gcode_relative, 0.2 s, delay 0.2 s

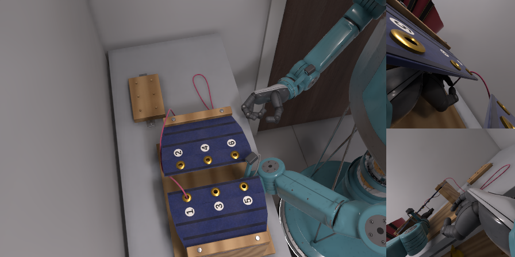R 350 -157 814, 45 89 0, 89 -45 0, 12, tips 18 28 107, 17 66 108, 6 44 74. L 599 21 822, 92 -39 -9, -39 -92 0, 0, tips 17 -35 106, 19 -55 109, 6 -44 65. Base. Camera 636 326 1674, -11 -51 -85, -97 25 -3

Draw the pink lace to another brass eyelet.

T1 G91 G1 X0.0 Y0.0 Z0.0 A0.0 B0.0 C0.0 S11.7
T2 G91 G1 X0.0 Y0.0 Z0.0 A0.0 B0.0 C0.0 S12.5
T2 M100 (middle) 0.0 0.0 3.8
